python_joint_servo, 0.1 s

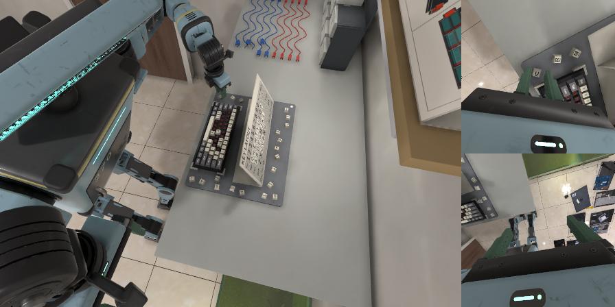R joints 19 136 37 120 141 -85 46, 344 -262 335, 0 0 -100, 0 -100 0, 110. L joints 114 94 -99 139 74 -84 98, 322 412 42, 9 11 -99, 78 -63 0, 26. Torso joints 413. Base. Camera 530 -233 770, -12 46 -88, 97 24 -1
right.servo_j([0.336, 2.377, 0.638, 2.086, 2.466, -1.492, 0.800])
right.gripper.move(0.110)
left.servo_j([1.989, 1.635, -1.723, 2.424, 1.285, -1.465, 1.702])
left.gripper.move(0.026)
torso.move(0.413)
base.move(0.000, 0.000, 0.000)

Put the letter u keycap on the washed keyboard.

left.servo_j([1.965, 1.630, -1.738, 2.415, 1.257, -1.437, 1.701])
